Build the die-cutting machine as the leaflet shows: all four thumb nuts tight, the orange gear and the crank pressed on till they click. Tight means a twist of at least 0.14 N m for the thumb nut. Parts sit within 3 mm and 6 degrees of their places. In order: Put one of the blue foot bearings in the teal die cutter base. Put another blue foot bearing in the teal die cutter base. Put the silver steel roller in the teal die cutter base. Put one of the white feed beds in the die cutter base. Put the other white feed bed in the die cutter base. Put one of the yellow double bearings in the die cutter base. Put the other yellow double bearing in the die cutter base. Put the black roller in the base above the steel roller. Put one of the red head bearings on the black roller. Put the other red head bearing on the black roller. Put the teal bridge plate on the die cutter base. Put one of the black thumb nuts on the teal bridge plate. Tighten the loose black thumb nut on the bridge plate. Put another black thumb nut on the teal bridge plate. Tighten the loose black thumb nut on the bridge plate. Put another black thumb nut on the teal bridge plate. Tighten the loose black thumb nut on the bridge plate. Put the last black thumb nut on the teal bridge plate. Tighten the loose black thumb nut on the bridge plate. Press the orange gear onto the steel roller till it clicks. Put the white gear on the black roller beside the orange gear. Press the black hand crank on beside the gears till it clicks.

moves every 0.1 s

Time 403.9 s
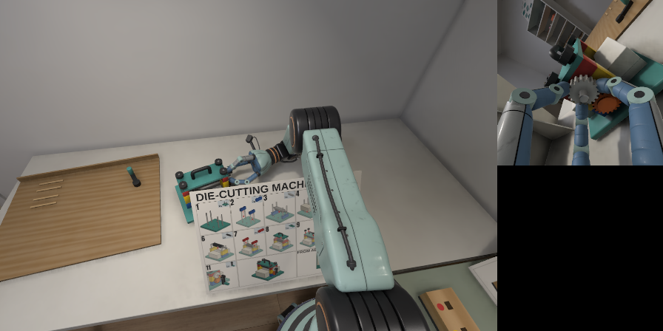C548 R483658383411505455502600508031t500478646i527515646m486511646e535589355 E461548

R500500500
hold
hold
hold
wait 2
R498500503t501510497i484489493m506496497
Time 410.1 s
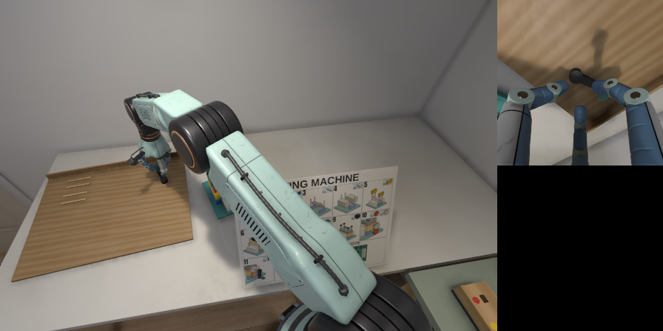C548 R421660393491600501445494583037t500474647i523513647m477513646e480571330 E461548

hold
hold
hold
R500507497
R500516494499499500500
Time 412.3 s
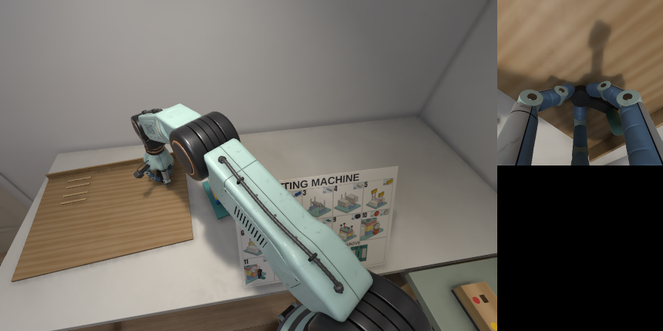C548 R421674391491600500445495583019t500484647i515508646m484510646e479578331 E461548

Ri477488486
hold
Rt500517491m522486486
hold
hold
R500492500
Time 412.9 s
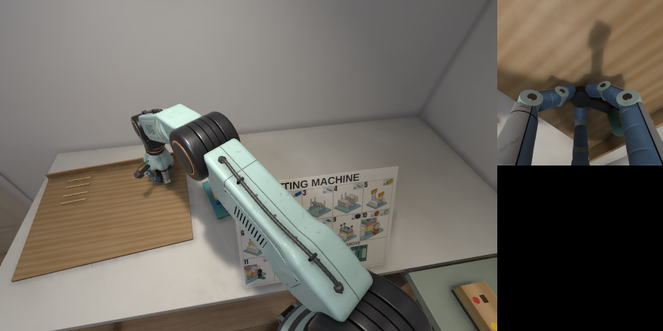C548 R421674391491600500445495583018t500485646i515508646m484510646e479578331 E461548

R500482500
R500470500
R500465500
R500468500
R500477500i477489486m522485485
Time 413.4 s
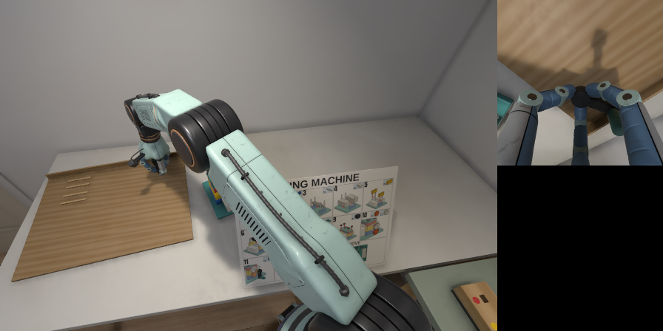C548 R421659391491600500445495583018t500485646i515508646m484510646e481569329 E461548

R500488500
hold
hold
hold
B499498500
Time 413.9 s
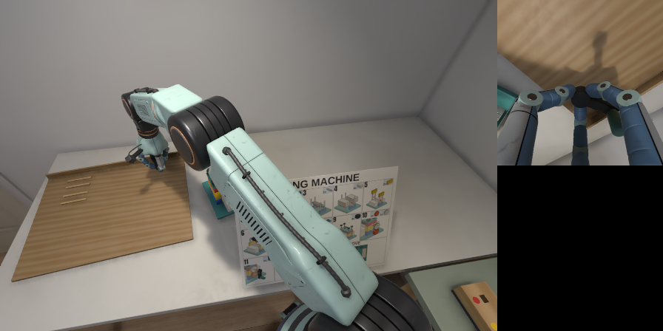C548 R421656391491600500445495583018t500485646i515508646m484510646e481568329 E461548

B495492500
B490484500
B486476500
B483471500
B482470500
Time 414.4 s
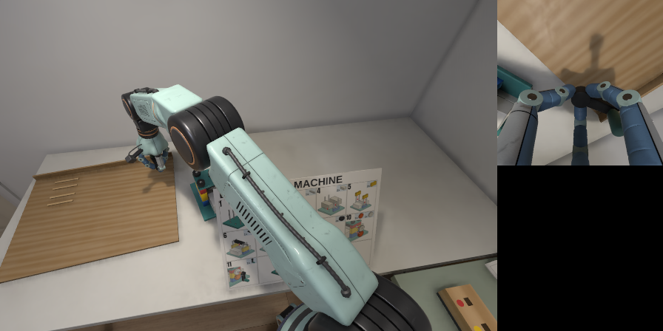C548 R421656391491600500445495583018t500485646i515508646m484510646e479568328 E461548

B483471499
Ri477490487 B485475499
B488481500
B493489500
hold
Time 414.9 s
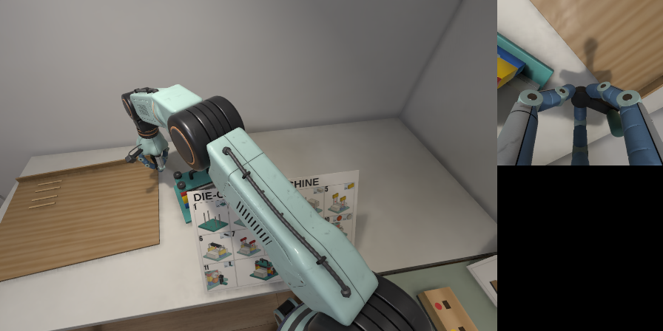C548 R421656391491600500444495583018t500485646i514509646m483510646e480568329 E461548

hold
R503499502498503502500 B500500500
R511495505496507505500
R521491510494511509500
R526489512491515512500
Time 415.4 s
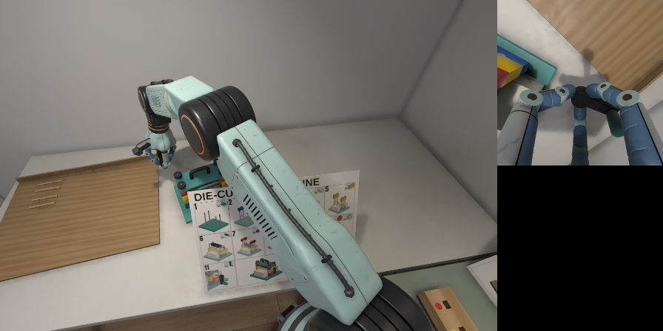C548 R427654394481598495456496590018t500485646i514509646m483510646e486565331 E461548

R530488514487519513500
R535487515484521514500
R538489515483521514500
R538492514482520514500
R538496511480519513500
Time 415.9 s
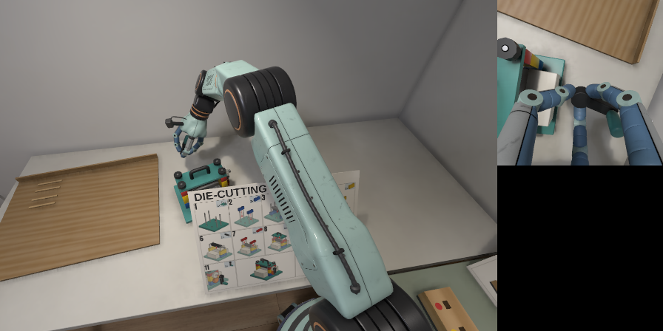C548 R445648401452585479491519598018t500485646i514509646m483509646e503560339 E461548

R540499509479519512500
R541503507478517511500i479489487m524486484
R542506506478516510500
R542507505477515510500
R541507504476514509500
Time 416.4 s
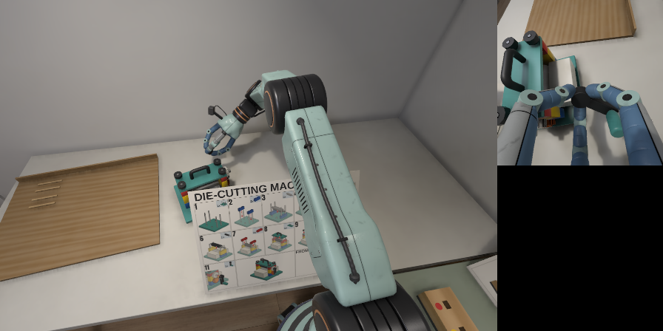C548 R467649404429562467512557581018t500485646i514509646m483510646e520567348 E461548

R540509502474512509500
R538510499473511509500
R533510495473510508500
R527510490473508508500
R521511485472507508500
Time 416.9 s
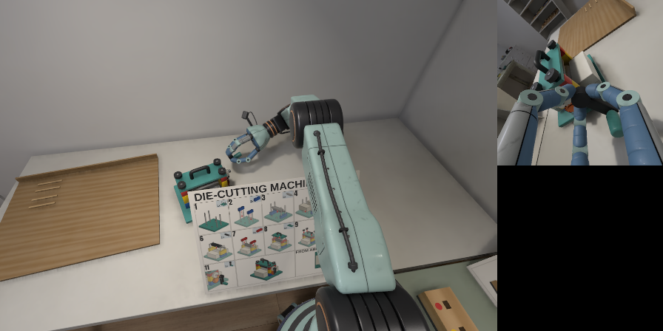C548 R485653401414530459512590541018t500485646i514509646m483510646e535584355 E461548

R516512481473505508500
R511512478474503507500
R507511479477502506500
R504509482482501505500
R503506488488500504500t499516492i479489488m525487484
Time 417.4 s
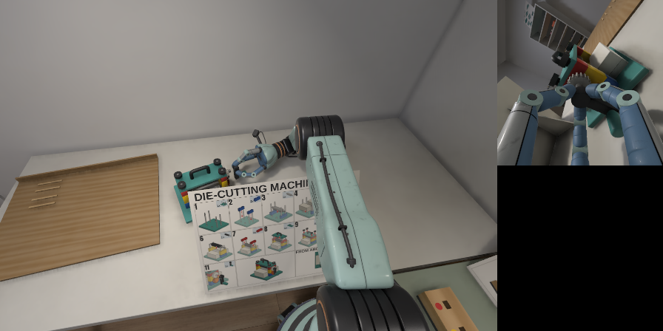C548 R489658391410502456502600500018t500485646i514509646m483510646e540595356 E461548

R501503494494500502500
hold
hold
hold
hold
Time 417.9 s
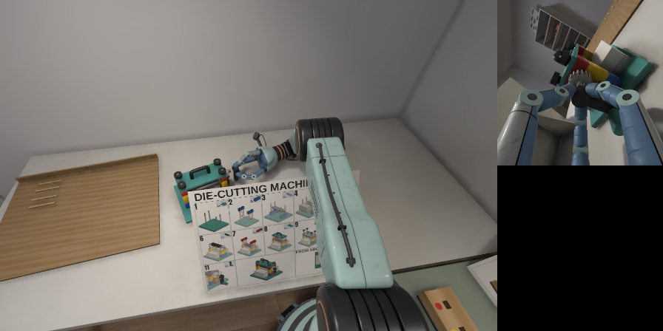C548 R489658390410500456501600497018t500485646i515508646m484511646e540597356 E461548

R498499499499500499500
R496498498t499516491i478490487m524485484
R495498498499500499500
R496499499
R496500499
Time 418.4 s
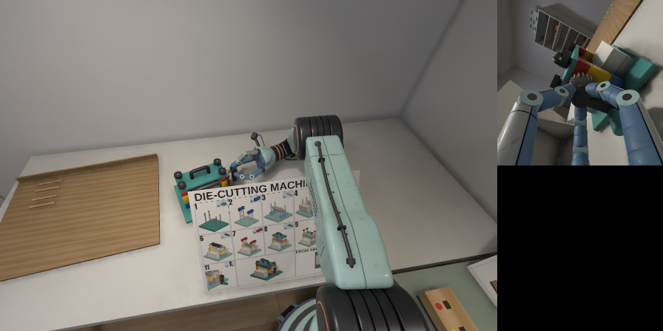C548 R487658389410500456502600496018t500485646i515508646m484510646e539595356 E461548

R495500498
R495500497
R495500497
R495500498
R495499498
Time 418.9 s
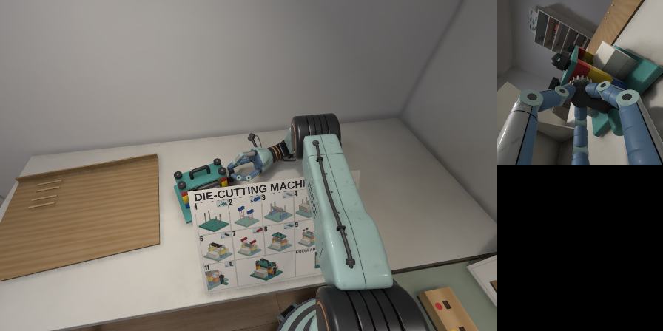C548 R485658388410500456502600496018t500485646i515508646m484510646e537594356 E461548

R496499498
R497500498
hold
hold
R499500500499499499500
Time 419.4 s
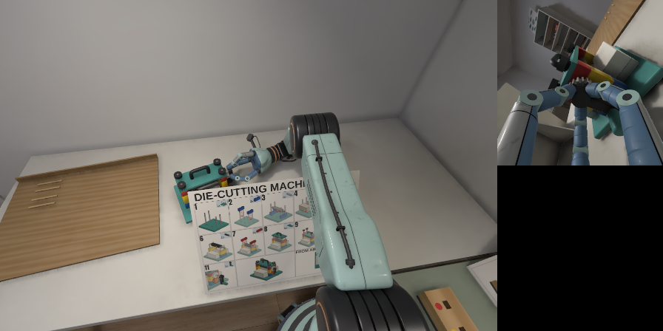C548 R484658387410500456503600496018t500485645i515508646m484510646e536594356 E461548

R500500500t499516492i478491487m523484484
R501500500
R502500501
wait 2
Rt499512494i483493491m519488488
Rt500504498i494498498m507496497
Rt500499500i501500500m499500500
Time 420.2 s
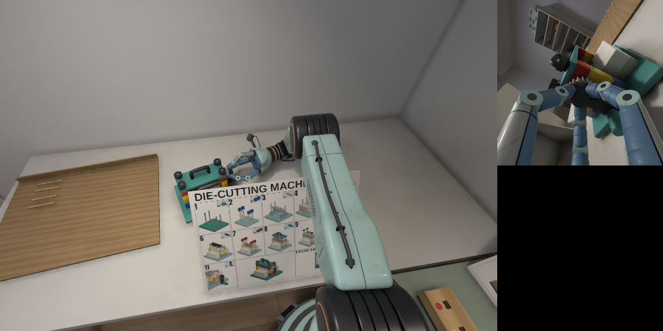C548 R484658387410501456503600495019t500484646i515509646m483510646e536594356 E461548

Rt500497500i503502500m497501500
Rt500497500
hold
hold
hold
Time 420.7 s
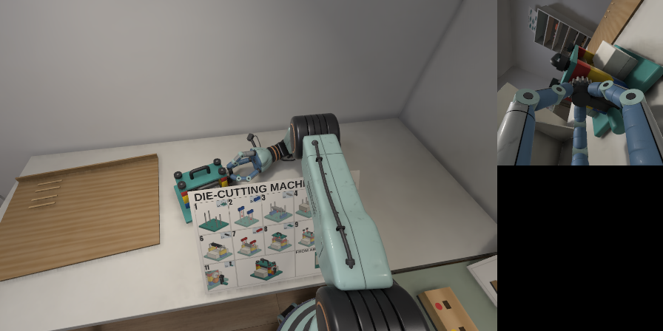C548 R484658388410501456503600495026t500481646i518511646m480511646e536594356 E461548

R506499503
R512498506500500499500
R514493507502500495500
R512486506504500491500t500498500m501500500
R511477505508500486500i501500500
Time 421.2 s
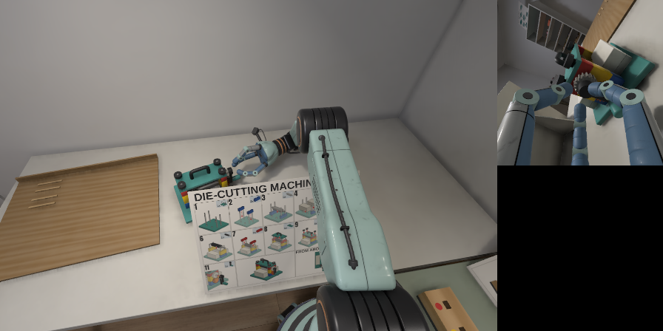C548 R490654390411511456513599499027t500480646i518511646m480511646e539589355 E461548

R509472504510500480500t500492500i506503500m496502500
R508467504512500476500t500481501i516509501m485508501
R507467503512499476500t500478501i520511501m481511501
R507468503512499477500
R505474503510499480500
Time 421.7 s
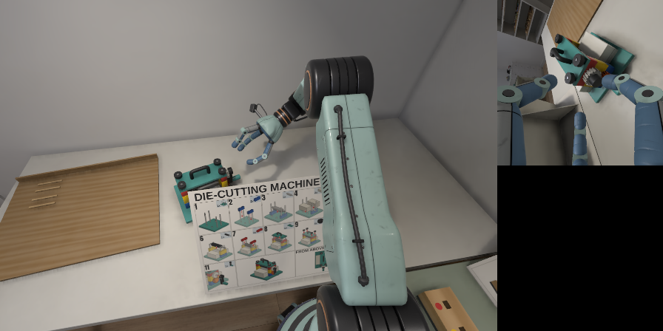C548 R495638392424555464552584518070t500457647i537521647m463521647e537557345 E461548

R503481502507500485500
R502488501505500490500
R502494501
hold
hold
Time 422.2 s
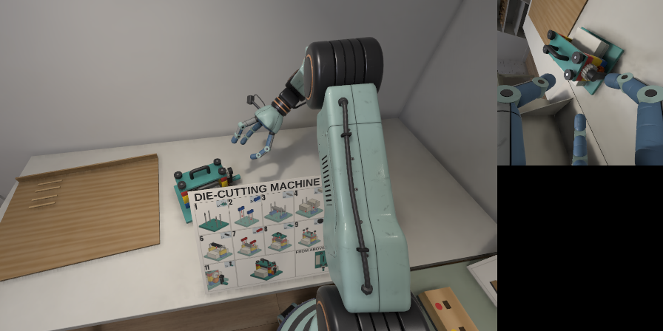C548 R496634393432565467561576523073t500456647i539522647m462522647e534548340 E461548

hold
hold
hold
hold
hold
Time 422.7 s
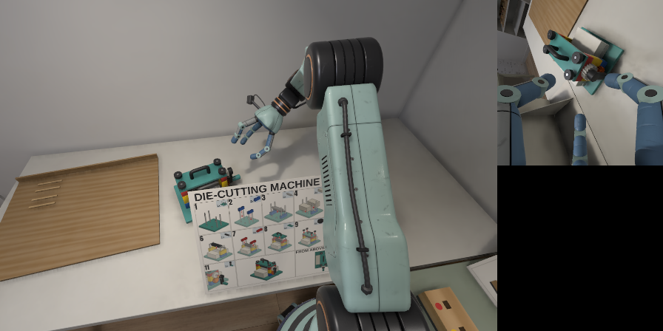C548 R496634393432565467561576523073t500456647i539522647m462522647e534548340 E461548

hold
hold
hold
hold
hold
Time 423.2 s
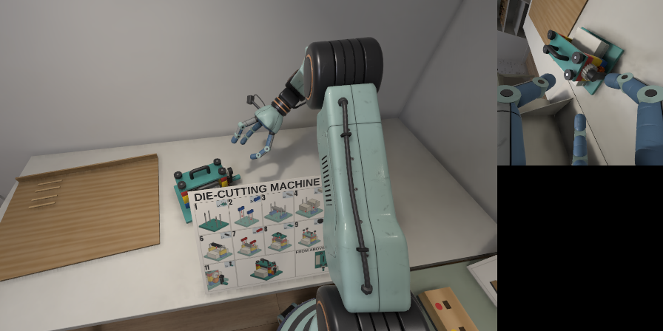C548 R496634393432565467561576523073t500456647i539522647m462522647e534548340 E461548

done
